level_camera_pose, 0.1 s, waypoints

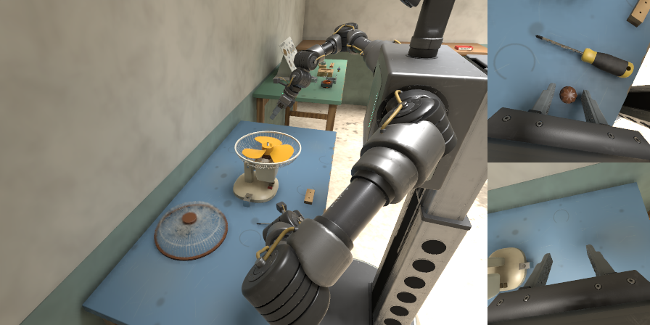R 131 515 1217, -52 84 15, 28 1 96, 66. L 114 706 593, -2 86 51, 100 0 2, 50. Base. Camera 728, -2 55 84, 100 3 0
R533629554448584515528501596066 L528677398498586551600500502050 B500500500

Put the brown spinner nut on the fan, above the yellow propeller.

L529677399498586551600500503050
